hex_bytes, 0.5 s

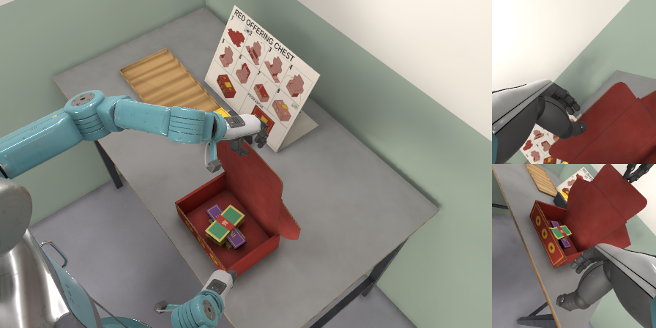R -71 1041 326, 0 100 0, 43 0 90, 60, tips 15 9 124, 21 84 126, 4 84 125. L 9 831 617, 19 97 14, -82 23 -52, 25, tips 16 -28 124, 21 -66 125, 4 -69 125. Base. Camera 1173, -1 83 56, 100 1 0

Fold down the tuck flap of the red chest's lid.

8008008008008008005F980080080080080080080080080081182090987D7F77E5DC97F87CB806800857805800853800800800800
